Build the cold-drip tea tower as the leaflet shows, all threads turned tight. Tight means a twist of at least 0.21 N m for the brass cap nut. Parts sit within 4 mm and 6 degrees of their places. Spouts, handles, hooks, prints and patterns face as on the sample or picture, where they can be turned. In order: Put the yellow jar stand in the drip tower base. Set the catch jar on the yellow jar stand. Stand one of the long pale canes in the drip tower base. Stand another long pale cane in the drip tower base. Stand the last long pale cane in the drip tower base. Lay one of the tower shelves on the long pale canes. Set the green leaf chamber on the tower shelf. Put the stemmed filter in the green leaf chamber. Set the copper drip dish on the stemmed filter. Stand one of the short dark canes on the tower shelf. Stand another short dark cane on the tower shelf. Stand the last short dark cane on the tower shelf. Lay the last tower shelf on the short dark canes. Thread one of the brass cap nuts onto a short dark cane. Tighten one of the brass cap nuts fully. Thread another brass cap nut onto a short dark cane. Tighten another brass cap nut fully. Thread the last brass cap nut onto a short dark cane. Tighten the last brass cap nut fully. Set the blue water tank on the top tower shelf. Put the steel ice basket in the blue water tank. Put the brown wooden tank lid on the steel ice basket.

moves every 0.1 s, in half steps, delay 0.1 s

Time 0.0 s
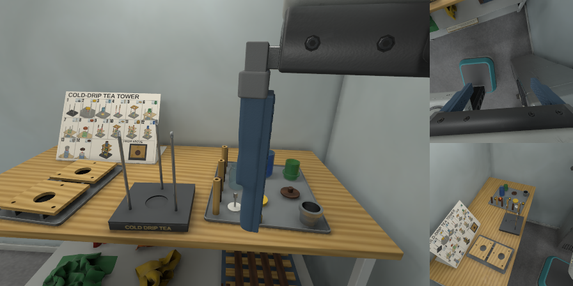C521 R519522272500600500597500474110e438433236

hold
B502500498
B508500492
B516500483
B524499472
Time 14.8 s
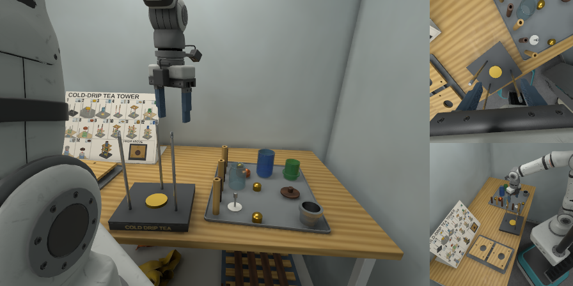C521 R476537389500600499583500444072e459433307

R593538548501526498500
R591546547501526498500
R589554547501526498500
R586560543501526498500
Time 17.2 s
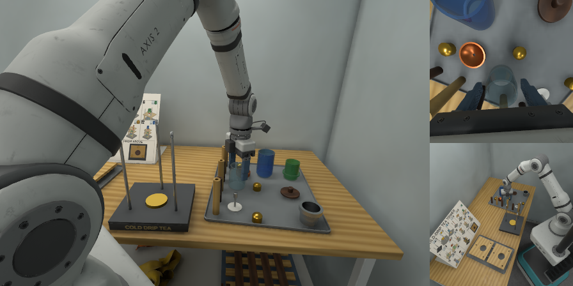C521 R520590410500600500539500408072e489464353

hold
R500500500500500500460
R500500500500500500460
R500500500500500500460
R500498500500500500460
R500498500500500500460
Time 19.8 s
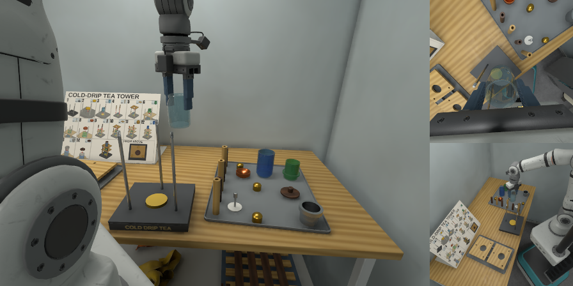C521 R472527387501600501580500440057e458432302

R430474465497474501500
R448484475497478501500
R465496484499486502500
R480502490500492500500
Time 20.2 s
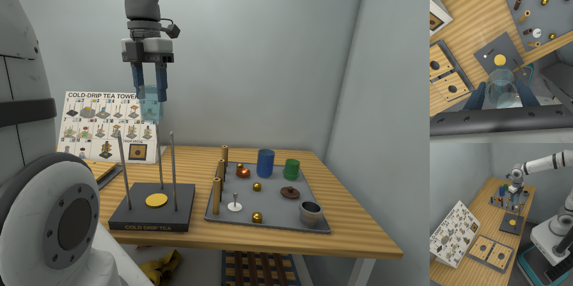C521 R461523381501600500588499452057e456431295

R493502497500496500500
hold
hold
hold
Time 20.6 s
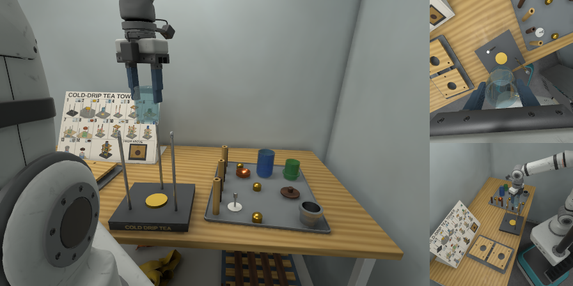C521 R459524380500600500589500455057e455431294

R500516500
R500536500
R500564500
R500584500
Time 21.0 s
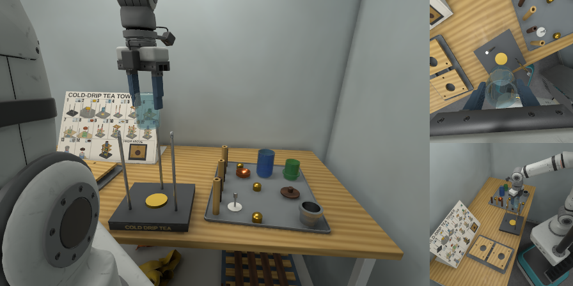C521 R459529380500600500589500455057e456431295

R500598500
R500604500
R500606500
R500604500
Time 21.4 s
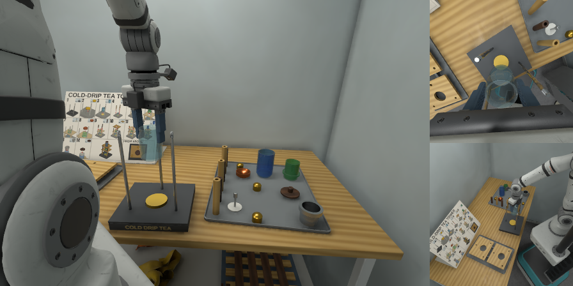C521 R459551380500600500589500455057e456433307

R500602500
R500598500
R500584500
R500564500
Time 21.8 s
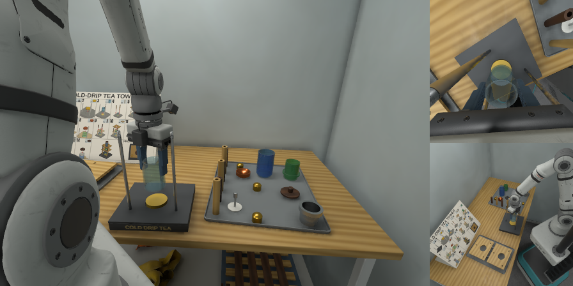C521 R459574380500600499589500455057e456438325

R500540500
R501524498
R501510498
hold
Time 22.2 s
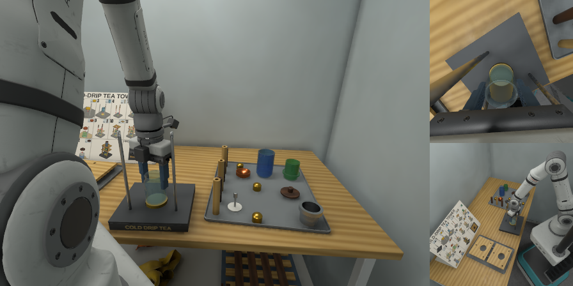C521 R459582380500600500589500455057e457442334

R500500500
hold
R498500499500500500513
hold
R500500500
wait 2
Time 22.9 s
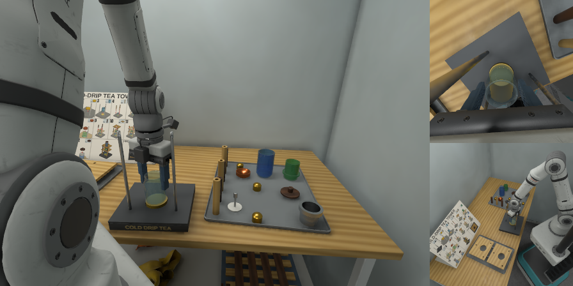C521 R459582380500600500589500455066e457442334

hold
R500498500
R500482500
R500460500
R500432500
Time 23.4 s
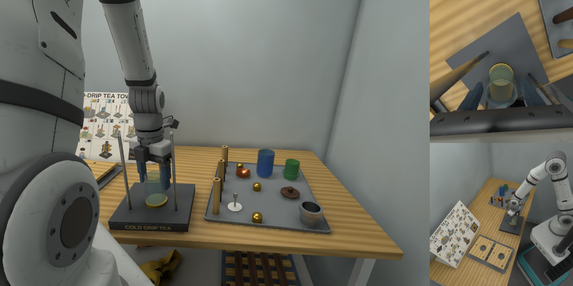C521 R459581381500600500589500455070e457442333

R500410500
R500396500
R501390498
R501390498
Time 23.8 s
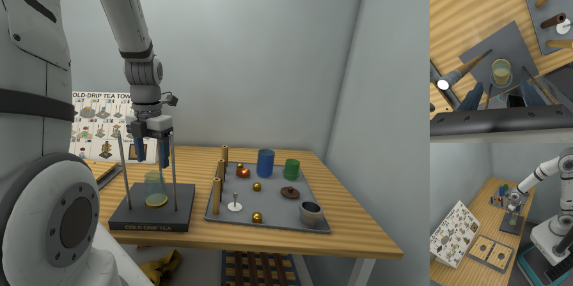C521 R459563381500600500589500455070e456435317

R503392499
R513406499495502502500
R527426496490504504500
R550464494484506507500
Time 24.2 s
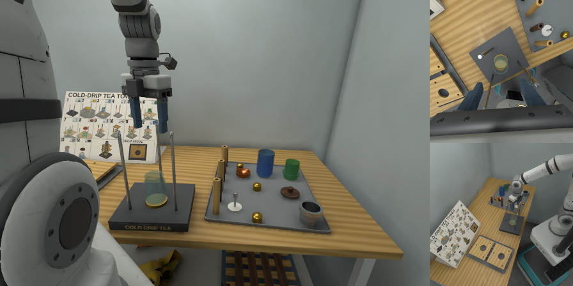C521 R461540380500600499589500454070e456432301

R569500493484508509466
R583534492483508510500
R585556491481508510500
R581570492481508510500
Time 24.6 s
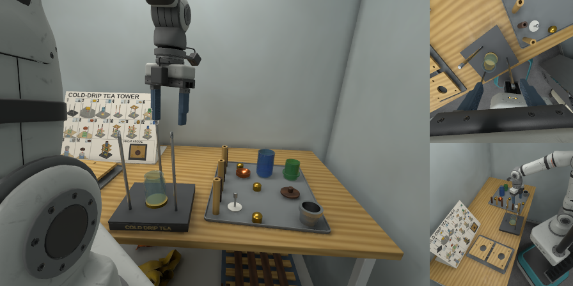C521 R474538378492599488586500450067e460433307

R577576492483506510500
R570580492483506510500
R566580492484508509500
R552570493484508509500
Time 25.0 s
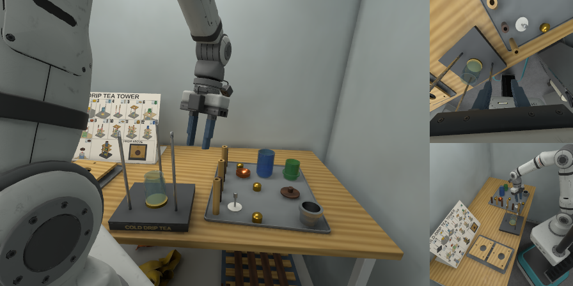C521 R491554376483595475583501445036e471439324

R540558492485506509500
R526542495488504508500
R513528499491504505500
R504514500
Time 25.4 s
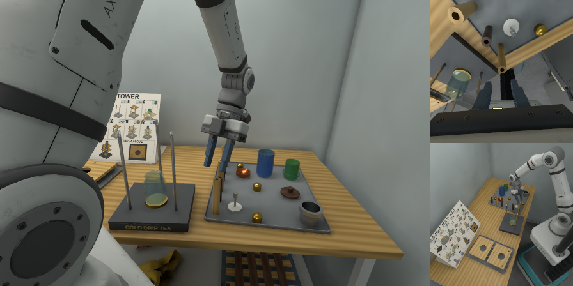C521 R500567375475591466581500441036e482448337

hold
hold
hold
R500514500
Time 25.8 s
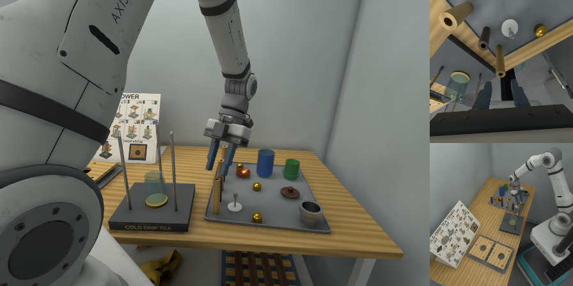C521 R501569375474590465580500440036e484450339

R500532500
R500542500
R500544500
R500536500
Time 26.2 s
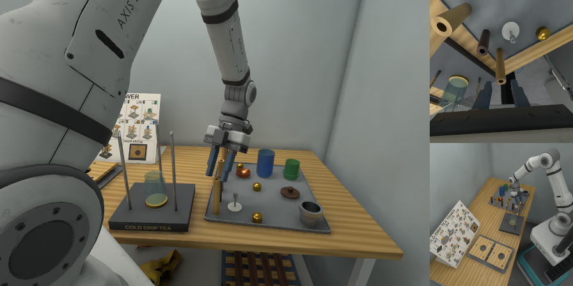C521 R501575375474590464580500440036e485452342

R498528499
R500514500
R501504498
hold
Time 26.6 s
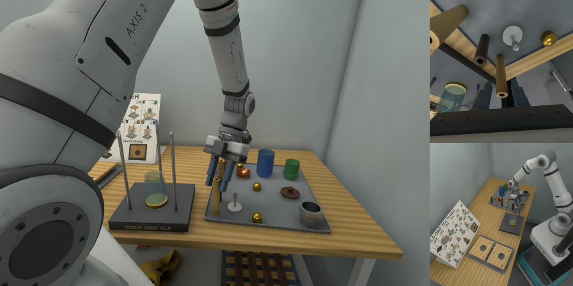C521 R501581375474590464580500440036e487455345

hold
R498500499500500500464
hold
R500500500
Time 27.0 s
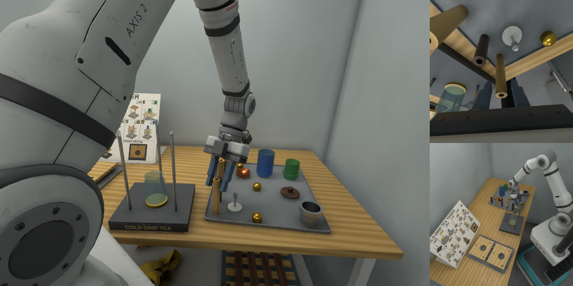C521 R501581374474590465580500440032e487455345

hold
hold
hold
R500496500
R500482500
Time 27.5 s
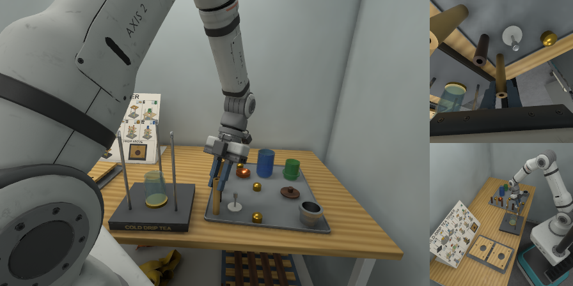C521 R501581375474590465580500440018e487455345

R500466500
R500454500
R500442500
R496424499500502500500
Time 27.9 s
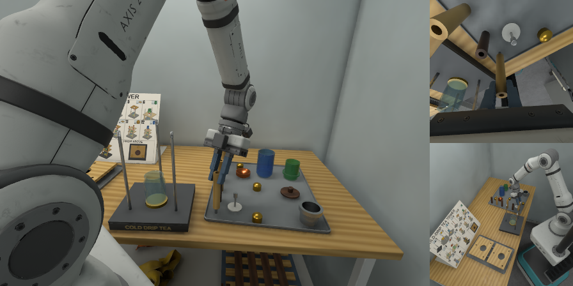C521 R501573375474590465580500440018e484451340

R494406498500504500500
R488396497500506500500
R484394498500508500500
R476394495499508502500
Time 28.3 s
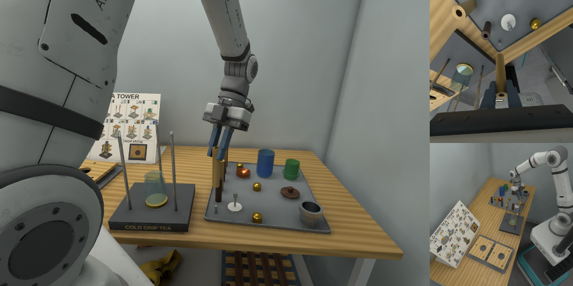C521 R500555374473590466578500438018e479444331

R470394494499506502500
R462398493500508500500
R452402491498508499500
R444410488497508501500
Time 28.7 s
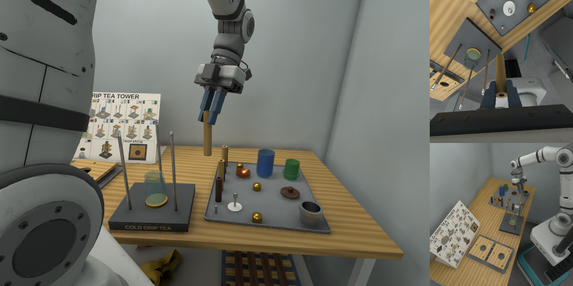C521 R493532373471590468575500433018e471437319

R438422488499508502500
R436442487499508502500
R440462489499506502500
R455486493499506502500
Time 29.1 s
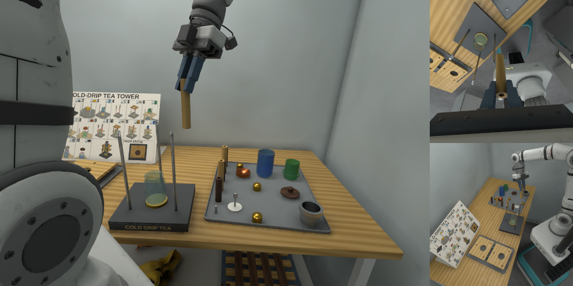C521 R480515371469590469571500429018e464433308

R474502496
hold
R498502499
R500500500
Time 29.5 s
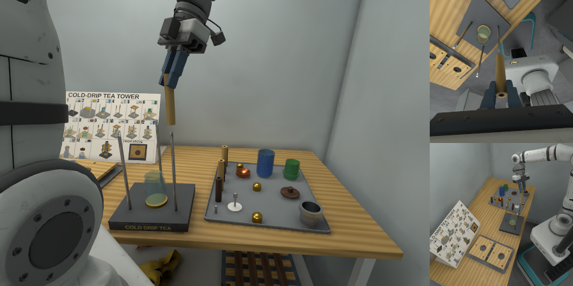C521 R474514370468590469569500427018e461433305

hold
R500502500
R500514500
R500526500
R500528500
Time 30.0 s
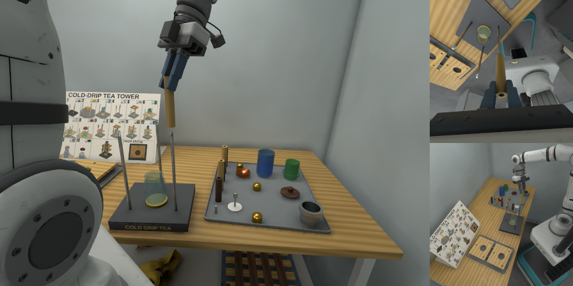C521 R473516370468590469569500427018e462433305

R500528500
R500526500
R500522500
R500512500
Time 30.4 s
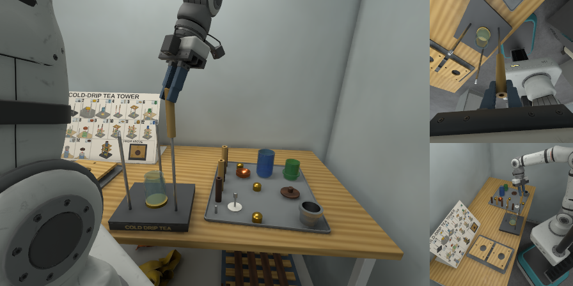C521 R473522370468590469569500427018e462433307

R500504500
hold
hold
R500514500
R500532500
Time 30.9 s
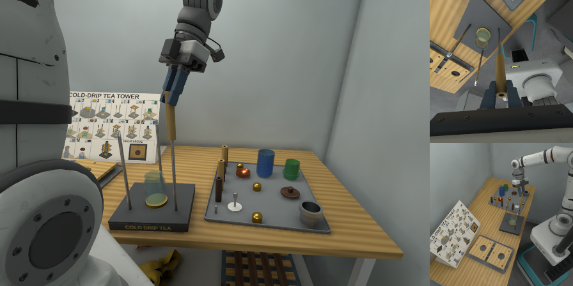C521 R473523370468590469569500427018e463433308

R500556500
R501576498
R500590500
R500596500
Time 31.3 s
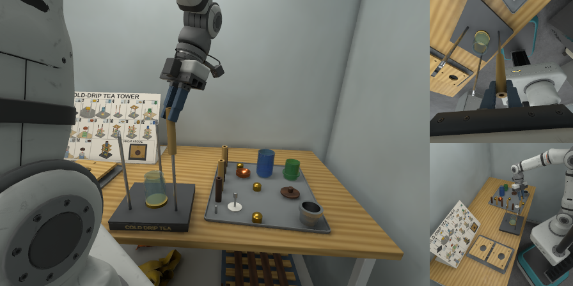C521 R473537370468590469569500427018e465435315

R500598500
R500596500
R500594500
R500588500
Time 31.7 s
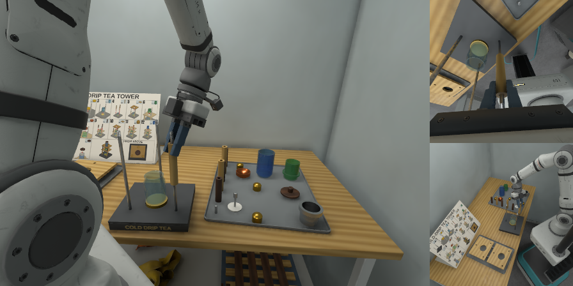C521 R473559370468589469569500427018e470441328

R500572500
R500554500
R500536500
R500522500
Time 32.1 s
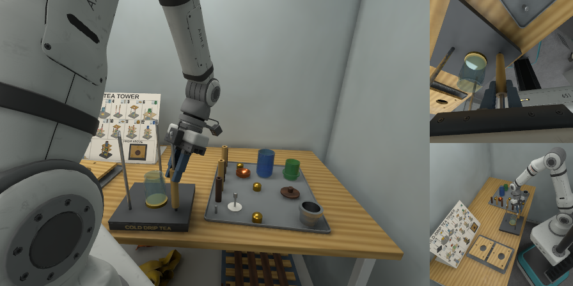C521 R473572370468590469569500427018e473445336

R500510500
hold
hold
R501504498501502498514
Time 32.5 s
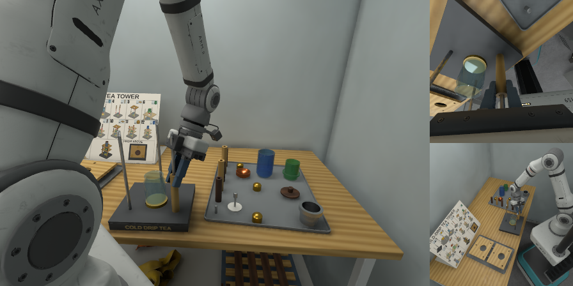C521 R473575370468590469569500427018e473446337

hold
R500504500500500500500
hold
R500488500
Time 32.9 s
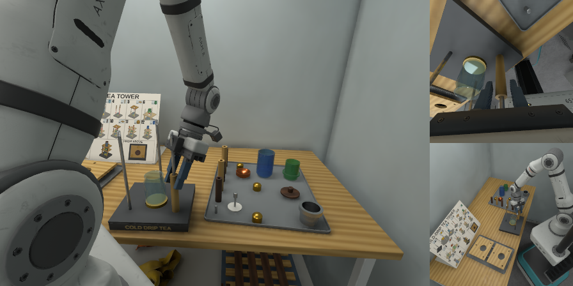C521 R473576370468590470568500427032e473446337

R501474498
R500460500
R501450503
R512450513
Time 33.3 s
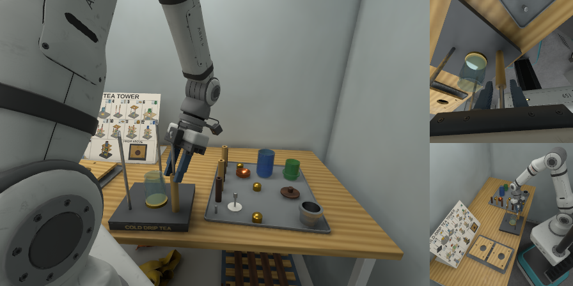C521 R473569370468590470568500427032e472444334

R529456531500498500500
R547468549498496499504
R560476565498496499500
R567486574500496500500
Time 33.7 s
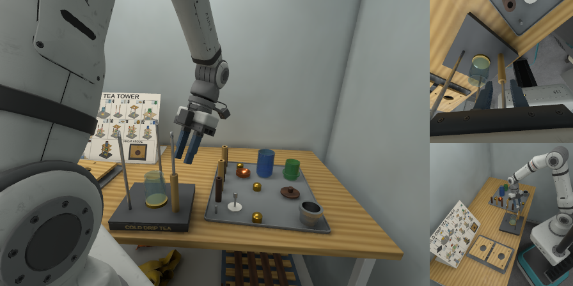C521 R481561378469590469570499428036e473443332

R571496576500496500500
R569506575500494500500
R566516572
R557524562502496501500
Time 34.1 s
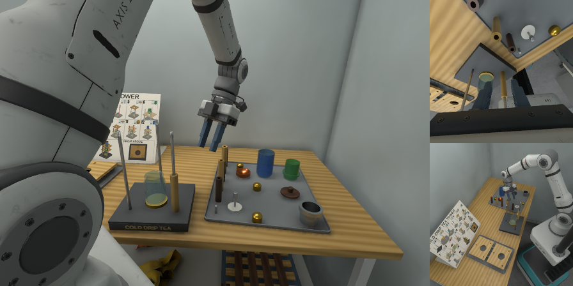C521 R496560394470590468572500431036e480452343

R545532548502496501500
R529534531501496498500
R514530514501496498500
R503520503
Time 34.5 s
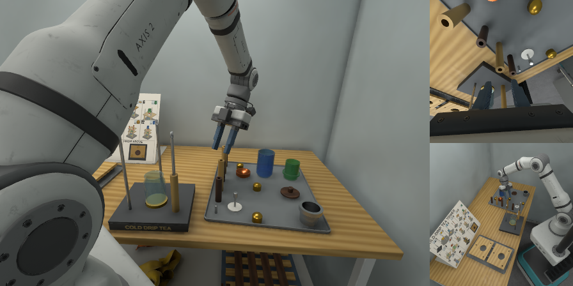C521 R505567403470590467574500433036e487462352

R500508500
hold
hold
R500514500
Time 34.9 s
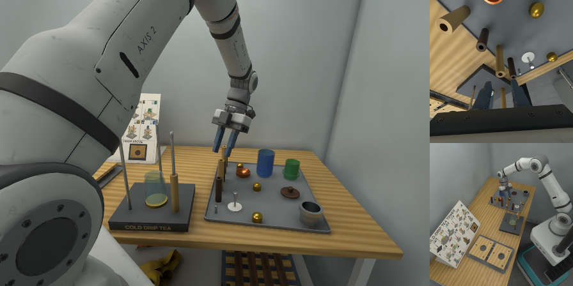C521 R505569403471590467575500433036e487463354

R498530499
R498542499
R500544500
R500538500
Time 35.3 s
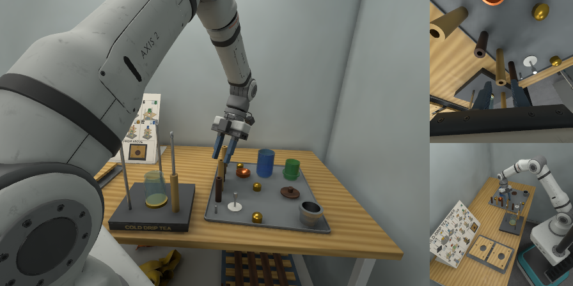C521 R505577403471590467575500433036e489467357

R500528500
R500514500
hold
hold
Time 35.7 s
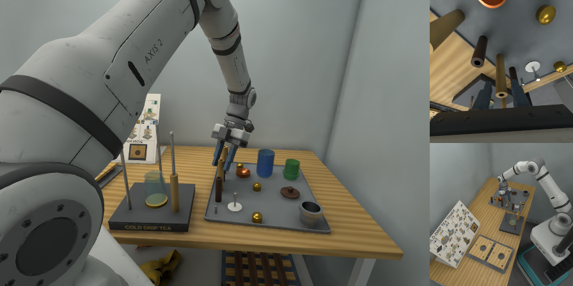C521 R505581403471590467574500433036e489469358

hold
R500498500500500500464
hold
hold
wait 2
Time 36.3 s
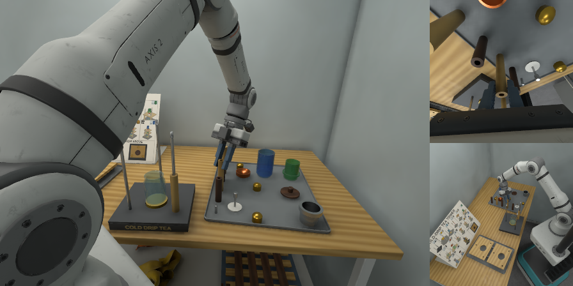C521 R505581403471590467574500433019e489469358

hold
R498492499
R500476500
R500460500
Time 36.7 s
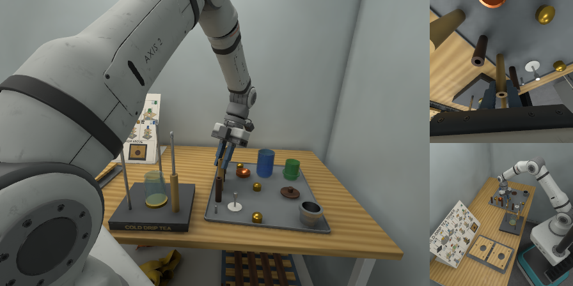C521 R505579403471590467574500433019e489468358

R500450500
R496436499
R488420497
R478408496500502500500
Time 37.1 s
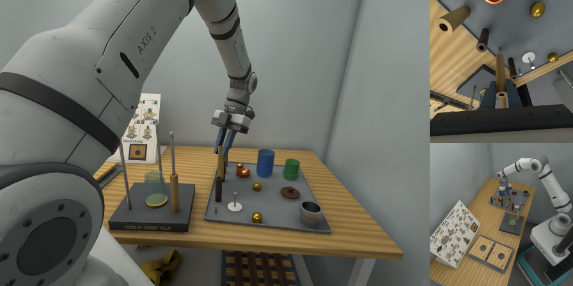C521 R505567403471590467574500433019e487463354

R468402494500504500500
R458404492
R448408490499502502500
R441412487499504502500
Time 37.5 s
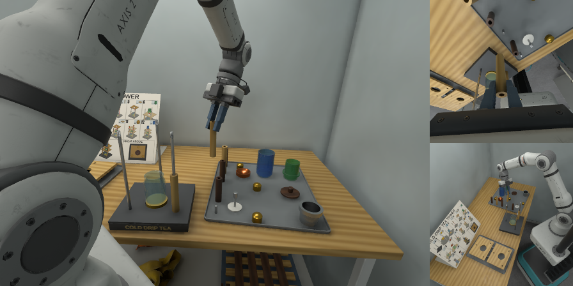C521 R497546402470590468573500432019e481453345

R434416487500504500500
R430422487498504499500
R425426487
R422432486499504502500
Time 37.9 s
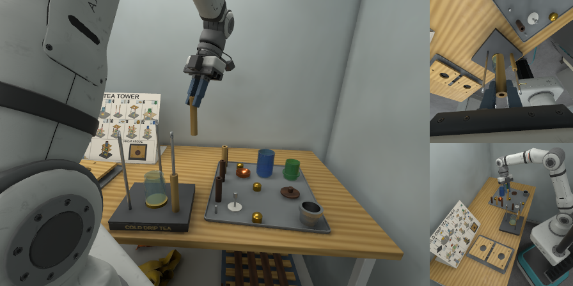C521 R482529399470590469571499430019e472445336

R420436485
R424446485499504502500
R434462488
R450478491500502500500
